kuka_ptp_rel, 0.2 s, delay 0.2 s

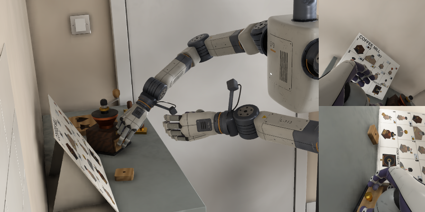R joints 62 63 -84 102 47 -30 -12, 601 -290 37, 47 -28 -84, 51 86 0, 44, tips 18 17 124, 24 76 125, 7 76 125, -10 40 66, -22 39 59. L joints 39 69 -56 132 0 -20 153, 500 116 251, 24 -96 -17, -97 -24 0, 50, tips 15 -14 125, 21 -79 126, 4 -79 125, -13 -80 122, -28 -81 109. Torso joints 681. Camera 842 1465 747, -20 -93 -31, -97 23 -6

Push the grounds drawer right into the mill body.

R: PTP_REL {A1 -1.22, A2 0.69, A3 1.14, A4 3.24, A5 -3.31, A6 -1.82, A7 3.27}
R: GRIP(63.1)
R: SET_thumb({thumb_x -1.6, thumb_y -7.5, thumb_z 0.0})
R: SET_index({index_x 0.0, index_y 5.0, index_z 0.0})
R: SET_middle({middle_x -0.3, middle_y 6.4, middle_z 0.0})
L: PTP_REL {A1 -0.29, A2 0.19, A3 0.26, A4 0.25, A5 -0.25, A6 -0.01, A7 0.22}
